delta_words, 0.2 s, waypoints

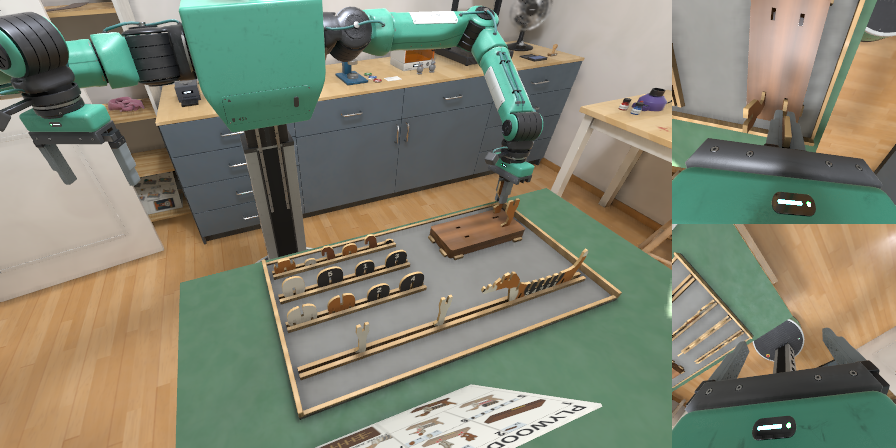R -425 296 504, 0 100 1, -100 0 7, 110. L 461 574 791, -1 100 -9, -33 8 94, 6. Base. Camera 687, -2 64 77, 100 3 0

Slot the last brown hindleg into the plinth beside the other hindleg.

R left 1 tipaway 0 L right 4 down 10 away 2 tipaway 0 close 6 B500500500
